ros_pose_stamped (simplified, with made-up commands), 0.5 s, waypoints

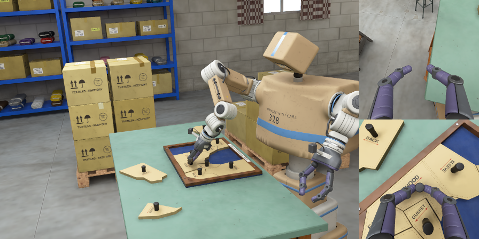R 431 -255 862, 21 -53 -82, -92 -40 2, 12, tips 0 -14 146, 0 15 146. L 455 401 964, 57 -7 -82, -11 -99 0, 31, tips 0 24 146, 0 -23 147. Base. Camera 1292 1038 1508, -51 -81 -28, -83 55 -7
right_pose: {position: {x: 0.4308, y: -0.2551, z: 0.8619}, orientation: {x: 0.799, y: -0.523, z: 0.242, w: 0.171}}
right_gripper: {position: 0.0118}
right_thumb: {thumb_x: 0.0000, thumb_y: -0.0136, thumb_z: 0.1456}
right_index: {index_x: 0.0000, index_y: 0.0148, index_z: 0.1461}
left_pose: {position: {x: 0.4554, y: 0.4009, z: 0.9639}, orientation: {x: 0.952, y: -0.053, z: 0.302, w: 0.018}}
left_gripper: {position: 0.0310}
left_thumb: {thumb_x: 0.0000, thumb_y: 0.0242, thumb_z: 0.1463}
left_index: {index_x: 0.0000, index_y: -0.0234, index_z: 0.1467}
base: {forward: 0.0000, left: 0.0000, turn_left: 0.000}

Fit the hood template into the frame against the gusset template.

right_pose: {position: {x: 0.4307, y: -0.2548, z: 0.8588}, orientation: {x: 0.799, y: -0.522, z: 0.243, w: 0.171}}
right_gripper: {position: 0.0188}
right_thumb: {thumb_x: 0.0000, thumb_y: -0.0181, thumb_z: 0.1458}
right_index: {index_x: 0.0000, index_y: 0.0192, index_z: 0.1463}
left_pose: {position: {x: 0.4555, y: 0.4008, z: 0.9639}, orientation: {x: 0.952, y: -0.053, z: 0.302, w: 0.018}}
left_gripper: {position: 0.0311}
left_index: {index_x: 0.0000, index_y: -0.0231, index_z: 0.1466}
